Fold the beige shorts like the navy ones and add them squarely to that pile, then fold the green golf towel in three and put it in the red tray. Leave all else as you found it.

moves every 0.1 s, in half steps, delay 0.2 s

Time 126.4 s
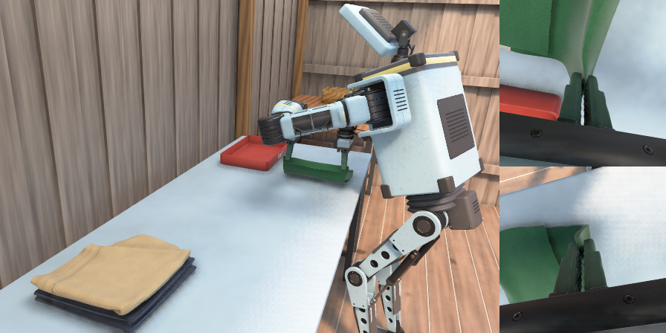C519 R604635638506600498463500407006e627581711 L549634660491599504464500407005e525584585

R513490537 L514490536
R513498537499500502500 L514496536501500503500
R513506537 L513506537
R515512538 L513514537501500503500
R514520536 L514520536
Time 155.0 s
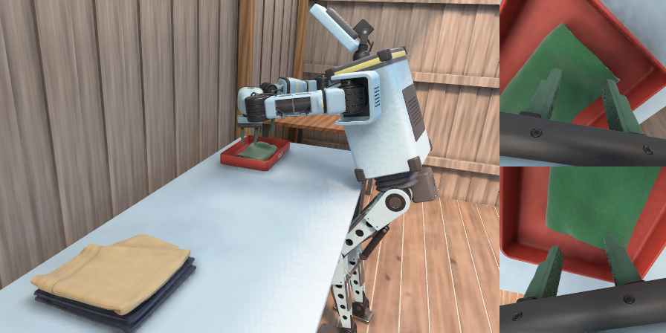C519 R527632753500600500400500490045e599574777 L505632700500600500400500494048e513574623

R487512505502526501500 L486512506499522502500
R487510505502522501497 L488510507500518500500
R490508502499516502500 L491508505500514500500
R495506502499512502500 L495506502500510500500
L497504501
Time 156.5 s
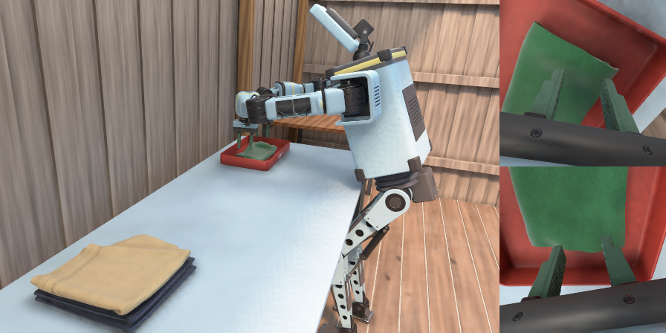C519 R522638754500600500401500515042e597577773 L501638703500600500401500515043e514576626

R500526500 L500524500
R500526500 L500524500
R501526503 L500526500
R501526503 L498526499
R499522502 L499522497
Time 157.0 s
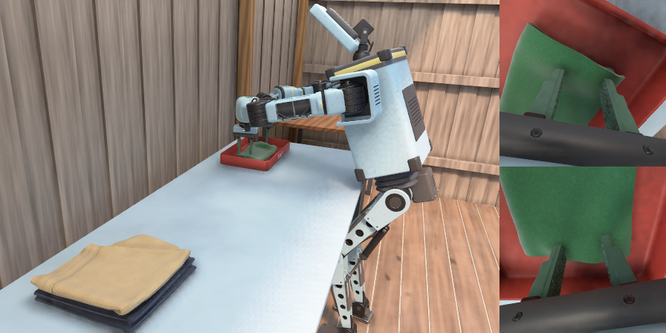C519 R522645754500600500401500515042e597580772 L502645703500600500401500515043e515580627

R500520500 L499520497500502500497
R502516501 L499516497
R502512501 L500512500500500500500
Le499496502
hold
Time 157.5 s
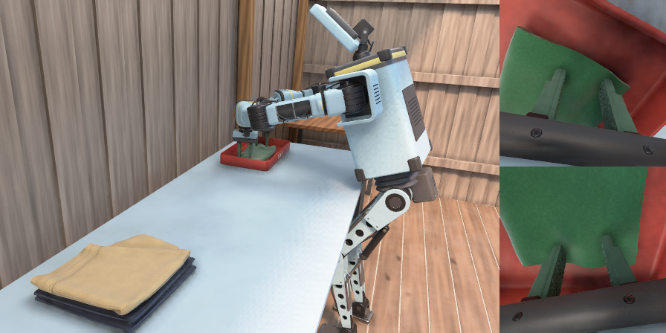C519 R523651755500600500401500515042e597583771 L501650703500600500401500516040e516583627

hold
L501504498500500500503
hold
L500502500
L500500500500500500497
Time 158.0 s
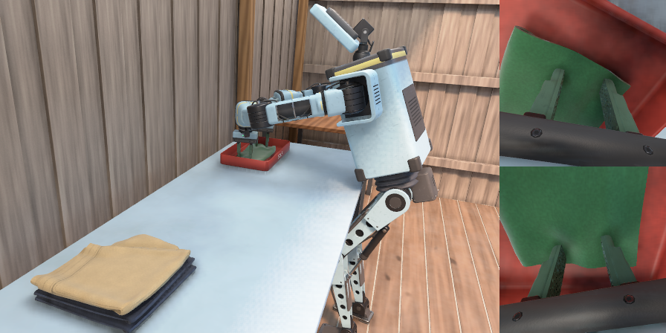C519 R523651755500600500401500515042e597583771 L501650702500600500401500516042e516582627

R499494502 L500494500
R500486500 L500488500
R500476500 L500476500
R500466500500500500504 L500466500500500500506
R501458503500496500500 L497458496
R503456504500490500509 L497456492500500500511
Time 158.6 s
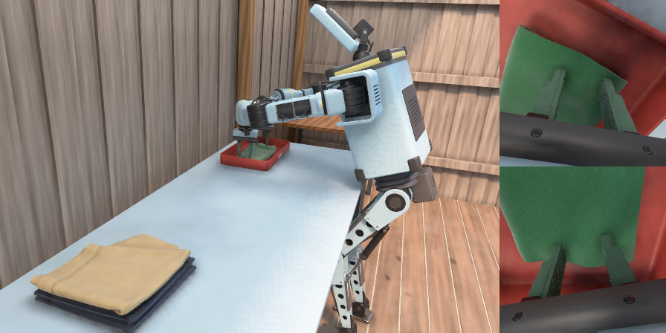C519 R523647755499600500401499515043e597580772 L502646702500600500401500516039e515580627

R508456506500484500500 L499456484
R512456508501478498510 L499458479500500500510
R513460511501474498500 L496462476
R513468511498474499505 L498470477498500499505
R511476510498478499500 L498476481
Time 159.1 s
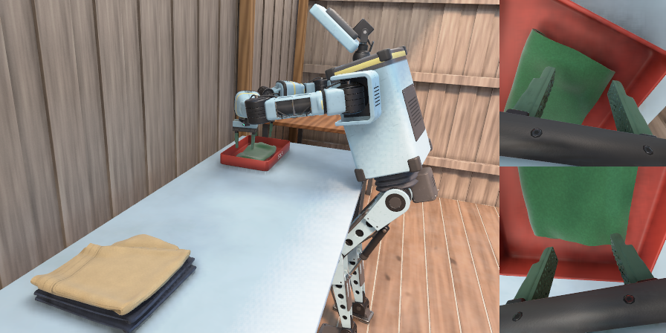C519 R525635756500600501400500501065e599574776 L501634699499600500401499516065e513575621

R508484506500484500500 L498482486e496484485
R505492503500492500500
hold
L500502500
hold
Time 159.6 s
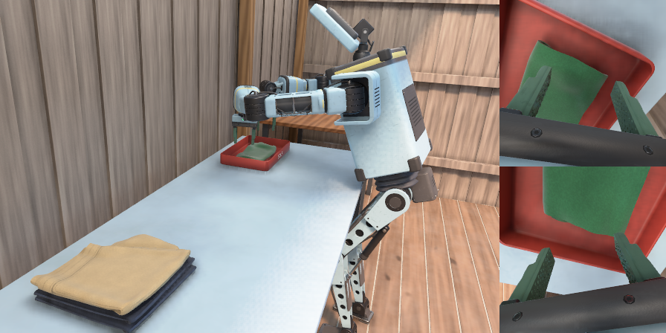C519 R527630758500600500401500486070e601572779 L500629695499600500401500516070e512572618

L500500500500498500500
R503498499500496500500 L505498498500494500500
R508494497500492500505 L509494495500492500505
R516490495500488500500 L514490494500486500500
R520488492500484500506 L520488492500480500504
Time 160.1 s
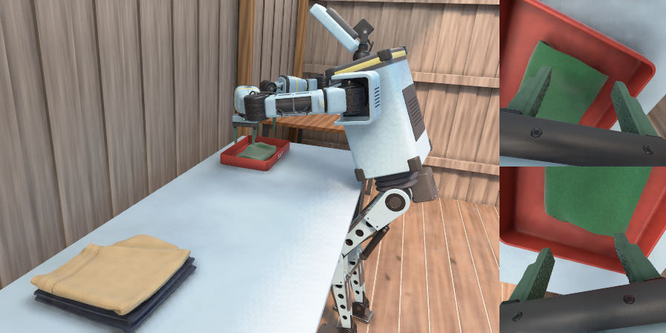C519 R527629758500600500401500484070e601572779 L501629694500600500401500513070e512572618

R524486492500480500500 L525486490500474500500
R527484491500476500504 L528484489500472500504
R528484489500476500500 L528484489500472500500
R528484489500476500504 L529484487500470500504
R528484489501476498500 L529484487500470500500
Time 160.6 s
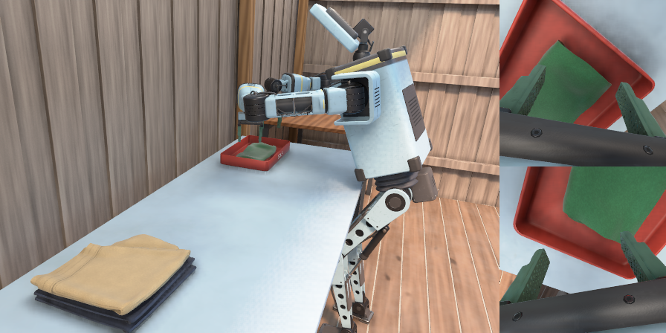C519 R534625755499600500407499464083e606570783 L508625691499600500401499488082e511571614

R528484489501476498503 L529484487501472498504
R528484489498476499500 L528484489501472498500e497490487
R528484489498476499504 L528484489500472500504
R528484489500476500500 L529482490500472500500
R527482491500476500504 L529482487500470500504
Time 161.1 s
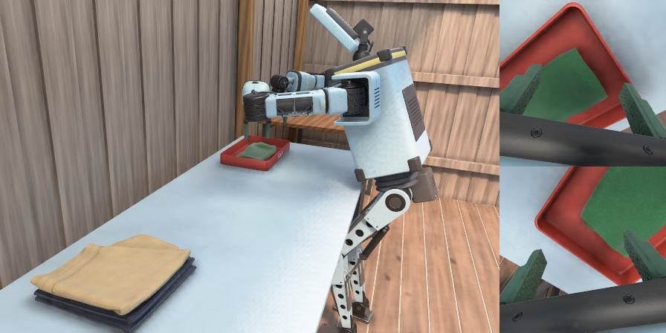C519 R541621752500600500416500445094e610569786 L515621688500600500407500464094e511570611

R528484489500476500500 L529484487500470500500
R528484489500476500504 L528484489500472500504
R529484490501476498500 L528484489498472499500
R527484491499476497504 L528484489498470499504
R527484491498478499500 L529484487500470500500
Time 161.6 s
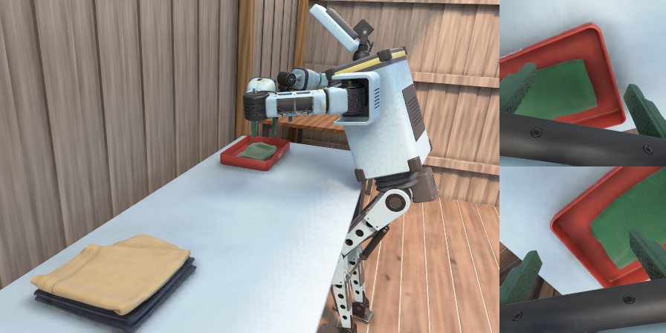C519 R549616749499600500432500427102e614567789 L523616685499600500421500439102e511569608

R528484489500478500503 L529484487500472500503
R525486490500478500500 L525486490500476500500
R521488493500482500500 L521486493500478500500
R516490495500486500500 L517490493501484498500
R512492495500490500500 L512494495501488498500
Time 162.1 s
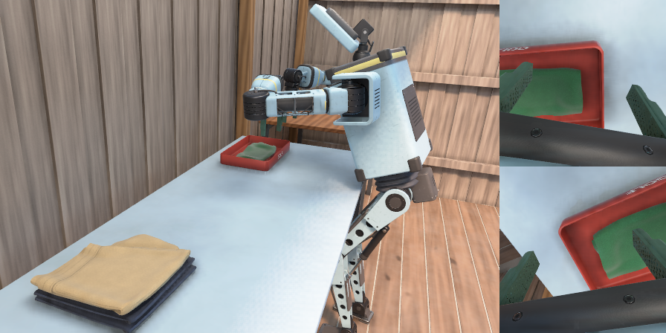C519 R557612746500600500450500413109e618565792 L531612681499600500441500419109e511568607

hold
hold
L500500500
hold
hold
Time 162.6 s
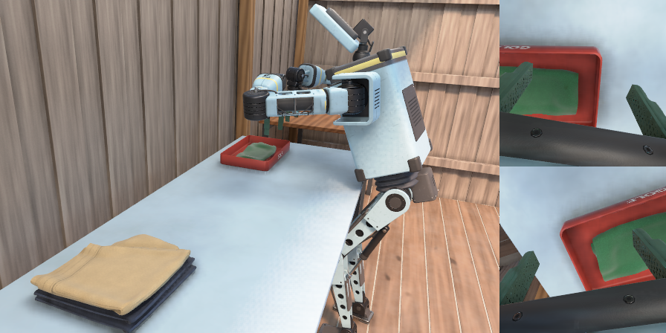C519 R558611746499600500454500411109e619564792 L533611681500600500446500416109e511568607

hold
hold
hold
hold
hold
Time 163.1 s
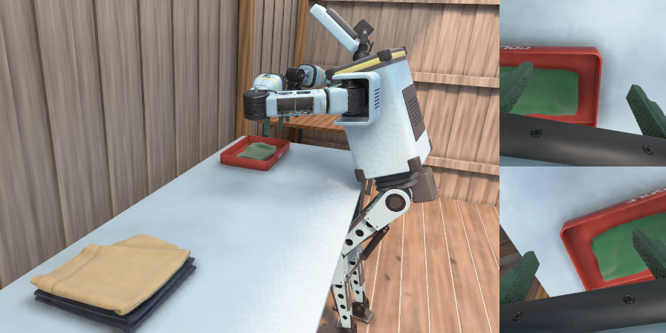C519 R558611746500600500454500411109e619564792 L533611680500600500445500416109e511568607

done
